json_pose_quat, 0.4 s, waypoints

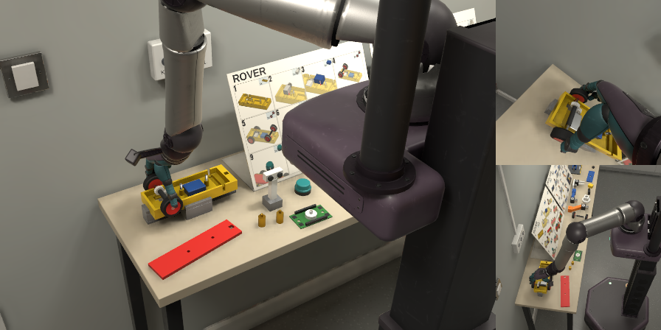R 536 229 79, 0 0 -100, 100 1 0, 96, tips 15 -17 120, 21 112 122, 4 109 125, -12 101 122, -28 102 103. Base. Camera -474 589 884, 71 -41 -57, -51 -86 -1
{"arm": {"position": [0.536, 0.229, 0.079], "rotation": [0.001, 0.702, 0.712, 0.001], "gripper": 0.096, "thumb": [0.015, -0.017, 0.120], "index": [0.021, 0.112, 0.122], "middle": [0.004, 0.109, 0.125], "ring": [-0.012, 0.101, 0.122], "little": [-0.028, 0.102, 0.103]}, "base": [0.000, 0.000, 0.000]}

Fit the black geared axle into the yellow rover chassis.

{"arm": {"position": [0.536, 0.229, 0.069], "rotation": [0.001, 0.702, 0.712, 0.000], "thumb": [0.014, -0.010, 0.122], "index": [0.019, 0.097, 0.127], "middle": [0.004, 0.102, 0.126], "ring": [-0.011, 0.101, 0.122], "little": [-0.028, 0.102, 0.104]}}
